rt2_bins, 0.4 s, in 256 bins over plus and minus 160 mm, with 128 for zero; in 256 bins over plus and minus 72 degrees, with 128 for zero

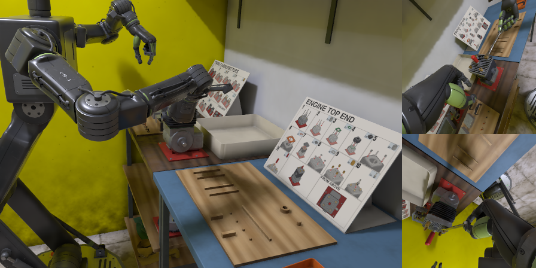R 448 -120 245, -15 98 -11, -9 -12 -99, 0, tips 15 41 123, 17 50 125, 6 45 63, -10 43 56, -22 42 51. L 345 188 341, 0 0 -100, -89 45 0, 11, tips 15 -28 124, 15 -66 125, 6 -43 74, -10 -40 66, -21 -39 59. Base. Camera 311 -1201 559, 18 92 -35, 98 -18 4

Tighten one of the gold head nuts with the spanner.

0 119 128 127 128 128 120 255 128 128 128 128 128 128 128 128 128 128 128 128 128 128 128 129 128 128 128 128 128 226 128 128 128 128 128 128 128 128 128 128 128 128 128 128 128 128 128 128
